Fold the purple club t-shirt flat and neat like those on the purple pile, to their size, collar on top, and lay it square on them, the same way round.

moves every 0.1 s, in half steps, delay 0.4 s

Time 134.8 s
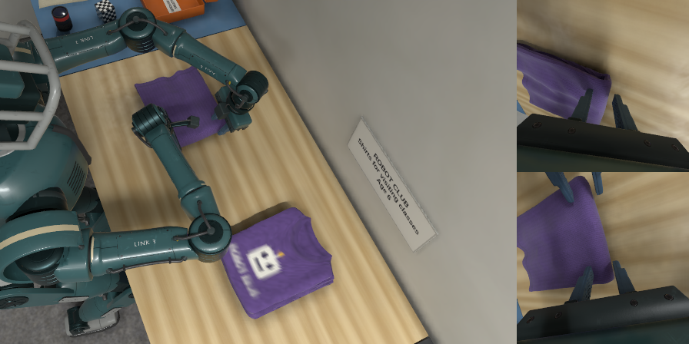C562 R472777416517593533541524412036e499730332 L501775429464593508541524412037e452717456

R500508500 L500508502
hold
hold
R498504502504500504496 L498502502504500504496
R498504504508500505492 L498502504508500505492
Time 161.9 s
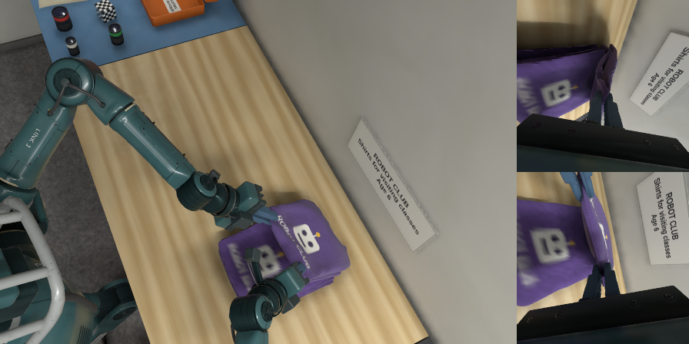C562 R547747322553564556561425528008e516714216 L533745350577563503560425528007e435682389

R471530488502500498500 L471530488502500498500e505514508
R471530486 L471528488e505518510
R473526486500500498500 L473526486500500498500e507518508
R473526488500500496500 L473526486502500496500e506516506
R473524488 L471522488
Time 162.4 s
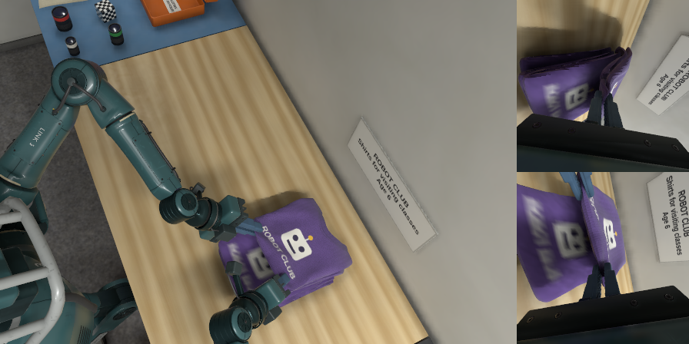C562 R539755318554562557559424527008e515719212 L526753346579561504558423527007e435686392

R473520486502500498500 L471520488
R475516488 L475516488
R477514489 L477512489500500498500
R481510491e498500498 L481508491
R484506493e500496496 L484506493
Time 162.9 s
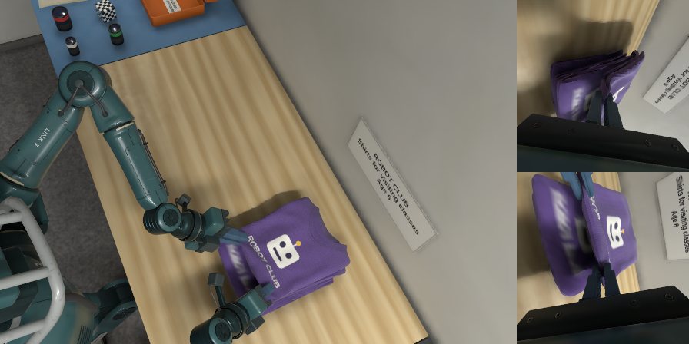C562 R532762315556560557557422526008e515723210 L518760343580559504556422526007e437690394

R486504493 L486504493
R490502495 L490504495
R494504496 L494504496
hold
L498500498
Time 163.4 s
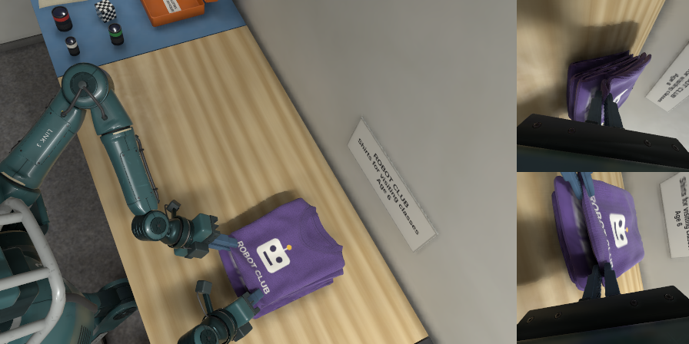C562 R526765312556559558556421526008e514725208 L513763341581558504556421526007e437693395

hold
hold
hold
R496502498 L498500500
R494502496 L496502498
R492504495500502500500 L494502496500502500500
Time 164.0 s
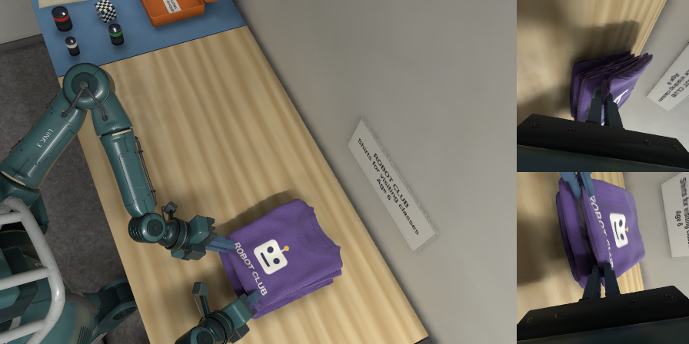C562 R525765311556559558556422526008e514725208 L512763340581558504556421526007e438693395

R489506493500504500500 L492504495500504500500
R487506493498504500500 L492504497
R487508493 L492504497500502500500
R490508495498502502500 L494504496500502500500
R492506495 L496504496500502500500
hold
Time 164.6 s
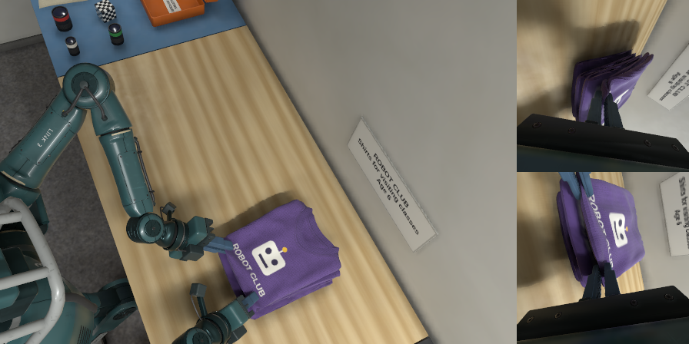C562 R524765311557559557556421525008e514725208 L511764339581559503556421525007e438693395

hold
L500500500
hold
hold
hold
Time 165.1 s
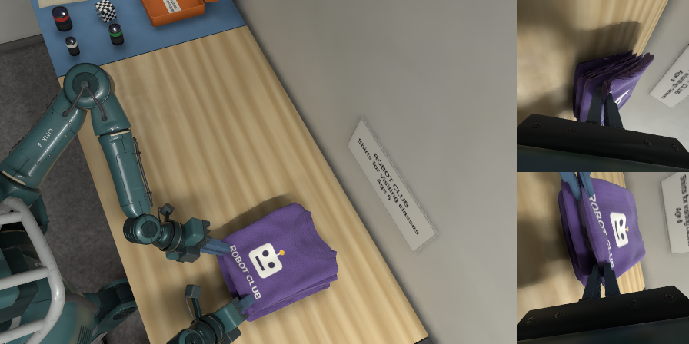C562 R522766309558559556557421524008e514726208 L509765338581558502556421524007e438694395

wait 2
R500502500500500500506 L502498500500500500508
R502500502500500500514 L504496502500500500516e498488498
R502498502 L506494502
R502500502498500504508 L504494502500500502507
R502498502 L504492504
R500500500 L504494502
R498500500 L500496500
R492500497 L494498496
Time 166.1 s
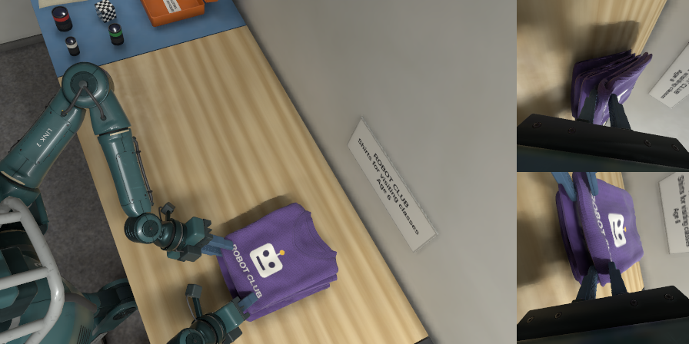C562 R522765310559558556556421524025e514726208 L510763339581558502556421524026e437693395

R484502493 L486498493
R479502489500500500500 L479498491
R477500489 L477498489
R477500489 L479498489
R481500491 L484498493
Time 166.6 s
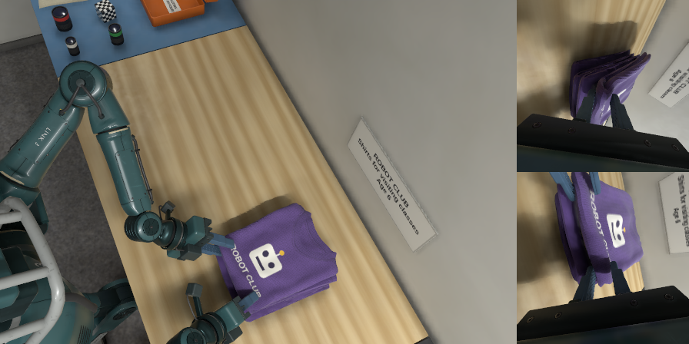C562 R522764309558559556557421524028e514725208 L509762338581559502557421524028e437692395

R488500495 L490500495
R492498499498500502500 L496498496498500502500
R496494500498500504504 L498496498498500504504
R500488500497500508500 L498488502497500508500
R500482498493498514505 L498482500495500512505e478468495
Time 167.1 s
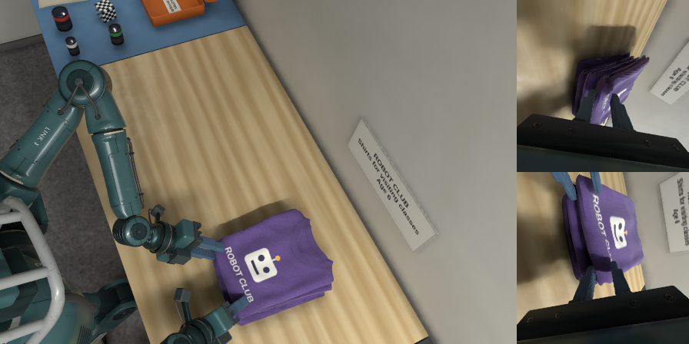C562 R517764307558559556557421524028e514725207 L504762336581559502557421524028e436691395

R498474498491498517500 L498476500493498516500
R496470500491500519505 L496470500491498521504
R496466500491500521500e496460502 L498464500491498523500
R498462500491498523504e494462500 L498464500491500521505
R500458500491498523500 L498460500491500521500
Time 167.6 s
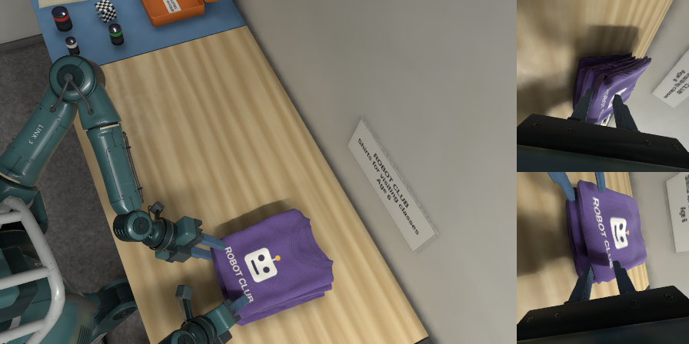C562 R516761307553566554563427527037e514722207 L503759336576565500562426527037e434688394

R498456502489498523505 L498458502489498523505
R498454502489498521500 L500454500489498523500
R500452502491498521505 L500454502491498521505
R502450502491498521500 L500450502491498521500
R502450502491498521503 L500450502491498521503
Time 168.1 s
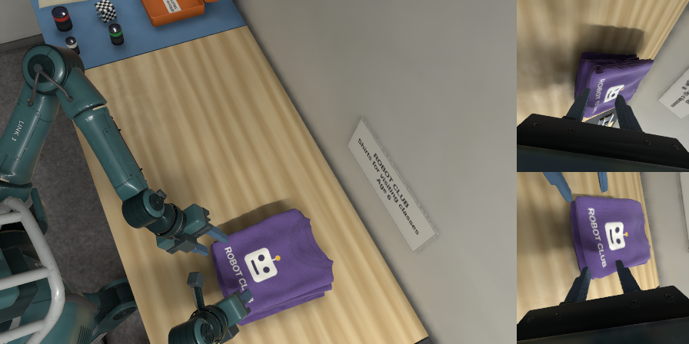C562 R515751307538579548575443533050e513714207 L503749336562578495575443533050e425678392

R500454502491500519500 L500456500491500519500e504498496
R500460502493500516500 L500462500493500516500
R500472502495498510500 L500472500495500510500
R502484502498500506500 L502484500496500506500
R502492502
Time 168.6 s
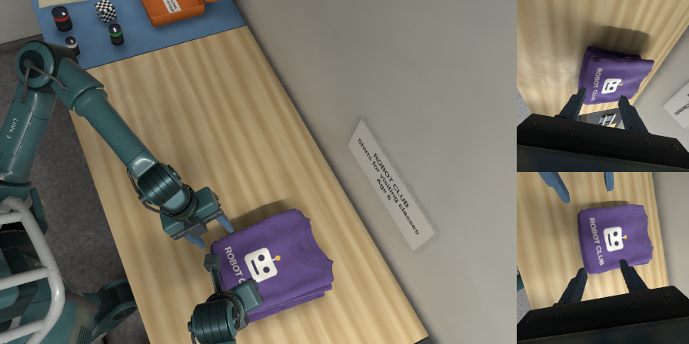C562 R516738307521589541584462539059e513707211 L502736336546588488584461539059e423678393

L500498500
hold
hold
R498500496498500500504 L496498500502498502504
R495496490496500500513 L492496501502498504513
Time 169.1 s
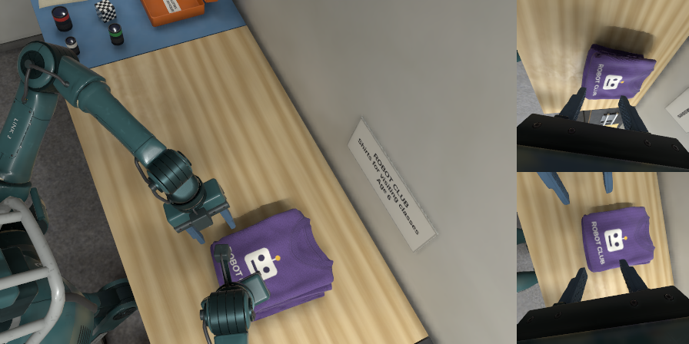C562 R516732308514591539587469540059e513704215 L503730336539591485586469540059e424677393

R489490485494502502500 L484492501502498506500
R485486479490502503514 L474488502503498508515
R480484473488502503500 L466484502505498510500
R478482469488504505517 L462484502505496512517
R478480465486504505500e490476495 L462482501505496514500
R476480468486502505513 L462482501505498514514
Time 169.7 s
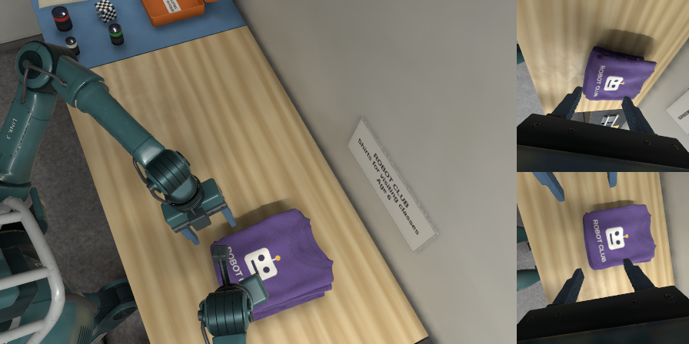C562 R515731306514592536587471540072e513703215 L501729336537592486587471540072e423676392

R478482471488502503500 L466484502505498512500
R482486475490502503504 L470486502505498510504
R489490483492502503500 L480490501505498508500
R493494488494502502500 L488494501502498506500
hold
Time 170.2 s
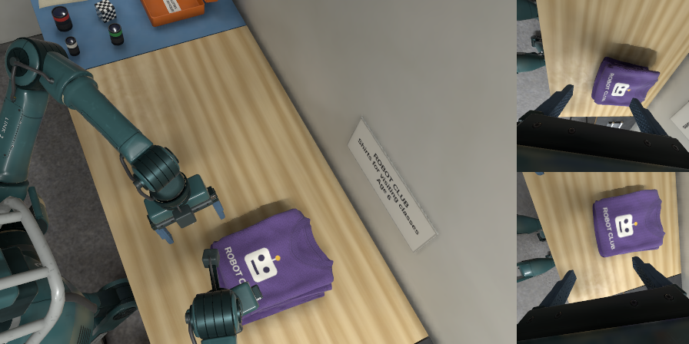C562 R509726298511596525589479540107e511698213 L491725336528596491588478541107e420673391

L498500500
hold
hold
hold
hold
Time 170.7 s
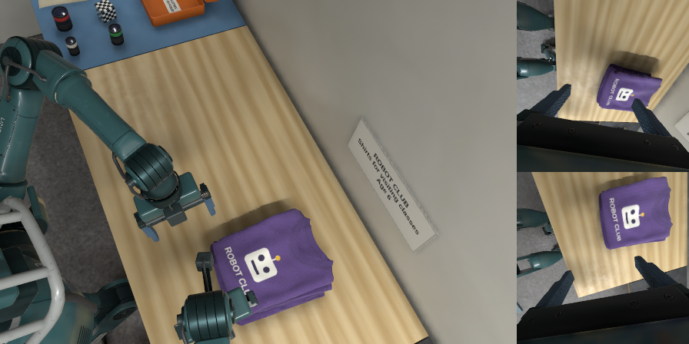C562 R506724293510598519590483540110e510696213 L486723337522597494589483542110e418672390

hold
hold
hold
hold
hold
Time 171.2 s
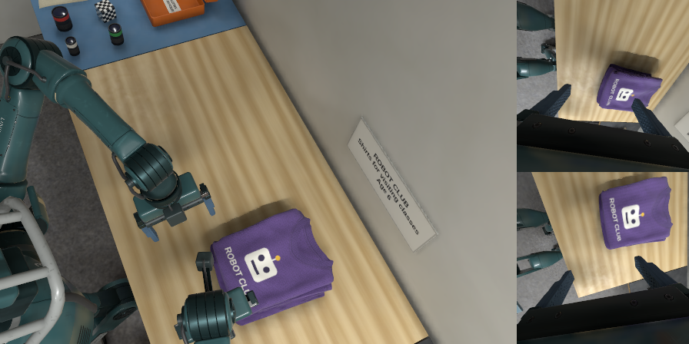C562 R506724293510598519590483540110e510696213 L486723337522597494589483542110e418672390

hold
hold
hold
hold
hold
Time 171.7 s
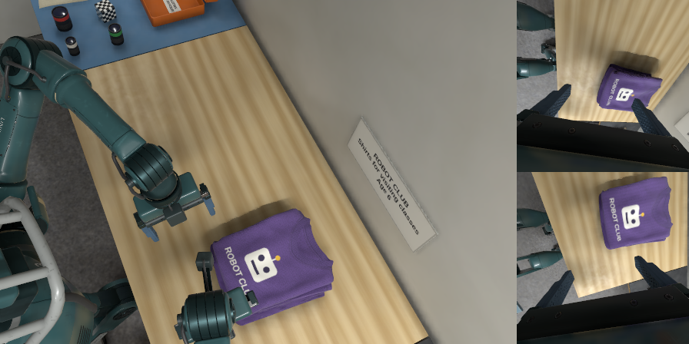C562 R506724293510598519590483540110e510696213 L486723337522597494589483542110e418672390

done
